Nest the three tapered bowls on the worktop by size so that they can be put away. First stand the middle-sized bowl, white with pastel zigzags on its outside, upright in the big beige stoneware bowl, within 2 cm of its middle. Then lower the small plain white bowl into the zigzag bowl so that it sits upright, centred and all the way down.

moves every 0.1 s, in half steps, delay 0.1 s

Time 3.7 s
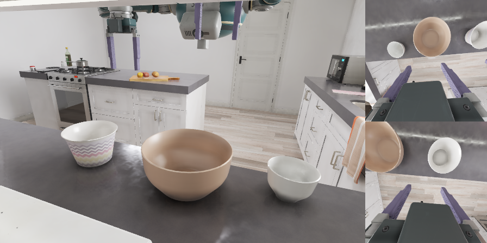C521 R452516422500600500406500534080e427463471 L520493387500600500406500535080e569449406

hold
R493504502497504500500 L507508498500496500500
R483512503496508499492 L520518497499492501493e528500499
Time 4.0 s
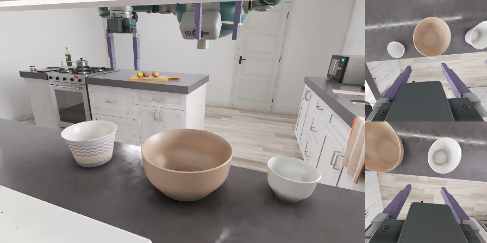C521 R452517422500600499406500535080e427463472 L520493386500600500406500534080e569450406

R466526506493514499500 L542536493500484503500e551508499
R449538510489522497486 L562552490499474504495
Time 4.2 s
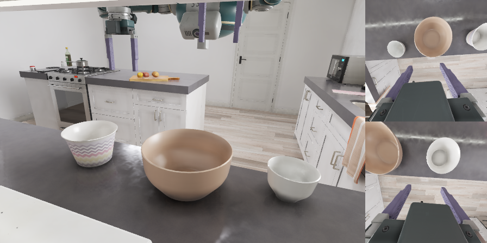C521 R447520423501600496409502541080e425464475 L525498385499600500404499527069e574450406

R435546513483528498500 L575566488500468506500
R428550511482532496480 L582572487500466506494
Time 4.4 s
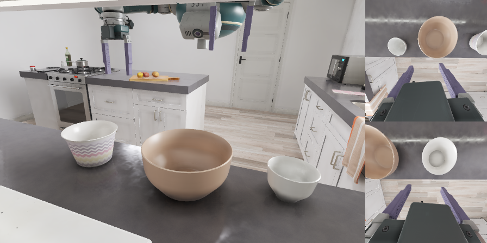C521 R442523424501600492412505548070e423465481 L531503385497600499402498518068e582454407

R425552512482532496500 L585574487500464506500
R425554512483532498491 L585576487499464504495
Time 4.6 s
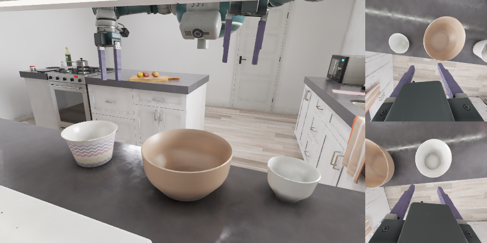C521 R435529425502599485418510557060e421466488 L539510383495600499400495506062e591458409

R428556511482534499500 L585576487499464504500
R429560510480534498494 L586576485499464504495
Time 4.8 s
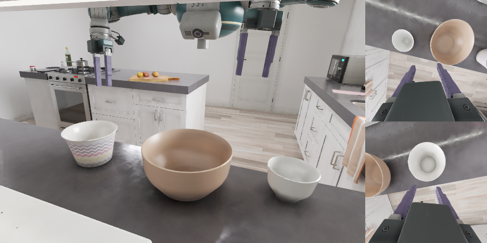C521 R428534426500598479425514565052e420467493 L548518382494600498400494494057e598461413

R431562509480532498500 L586574485499464504500
R432566507480532498494 L586576485499464504494
